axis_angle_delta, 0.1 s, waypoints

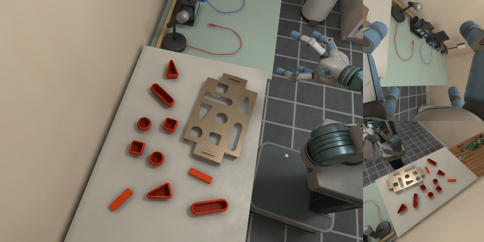R 388 -123 297, 76 -55 -35, -46 -83 31, 148, tips 0 -83 158, 84 0 158, 0 84 158, -84 0 158. Base. Camera 584 534 961, 13 -41 -91, -95 -32 1

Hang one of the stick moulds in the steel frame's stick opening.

position: 5.2 0.3 -0.4; rotation: -0.29 -0.93 0.24 0.1; gripper: 12.2; thumb: 0.0 1.5 0.0; index: -1.4 0.0 0.0; middle: 0.0 -1.4 0.0; ring: 1.4 0.0 0.0
